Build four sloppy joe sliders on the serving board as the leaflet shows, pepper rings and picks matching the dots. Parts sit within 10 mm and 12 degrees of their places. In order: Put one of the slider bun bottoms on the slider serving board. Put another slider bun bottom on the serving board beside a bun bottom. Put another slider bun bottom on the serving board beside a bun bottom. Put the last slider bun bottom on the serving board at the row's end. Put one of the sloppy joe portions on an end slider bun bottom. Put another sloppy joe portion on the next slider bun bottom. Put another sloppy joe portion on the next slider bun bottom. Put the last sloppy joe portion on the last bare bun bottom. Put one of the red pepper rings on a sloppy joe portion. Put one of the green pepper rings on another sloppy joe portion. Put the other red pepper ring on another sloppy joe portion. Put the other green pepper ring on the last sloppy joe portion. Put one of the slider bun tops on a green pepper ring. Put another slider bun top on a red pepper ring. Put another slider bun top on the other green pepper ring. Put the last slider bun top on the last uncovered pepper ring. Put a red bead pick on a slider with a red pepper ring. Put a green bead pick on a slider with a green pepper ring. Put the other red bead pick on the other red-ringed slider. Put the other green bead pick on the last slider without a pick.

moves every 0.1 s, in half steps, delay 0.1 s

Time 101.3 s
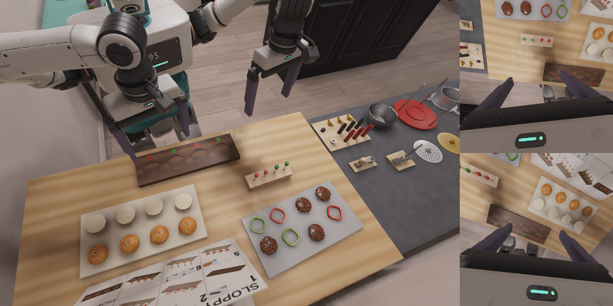C557 R460617330500600500418500443128e386561327 L530614367500600500418500443127e536559441

hold
B500500502
B500500508
B500500517
B500500526
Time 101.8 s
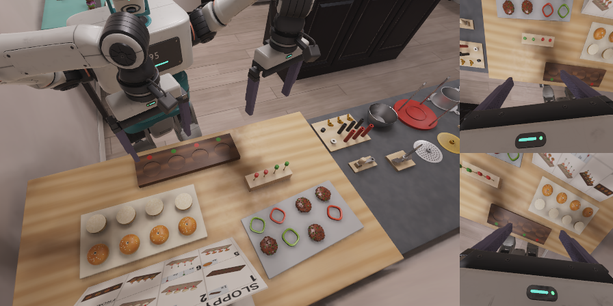C557 R463617331500600500420500441128e389561326 L532614369500600500420500440127e536559443

L501500502 B500500534
R501500502 L501500502 B500500541
L501500502 B500500548
L501500502 B500500555
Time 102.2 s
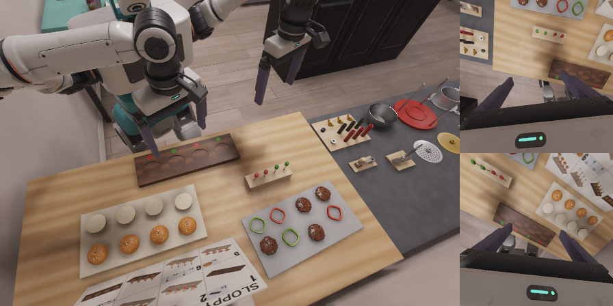C557 R475617337500600500428500431128e402561323 L539614384500600500428500431127e534560458

R503500501 B500500561
B500500566
B500500571
B500500575
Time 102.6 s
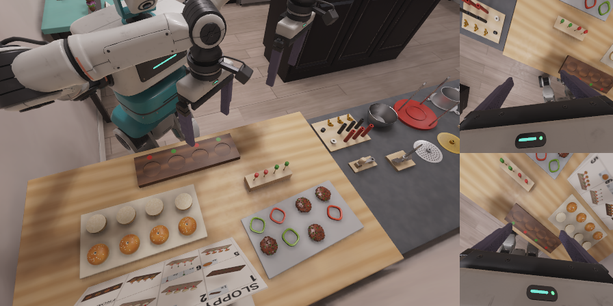C557 R494617350500600500443500418128e425561322 L546614408500600500443500418127e526560480

B500500578
B500500579
L499500503 B500500580
B500500581
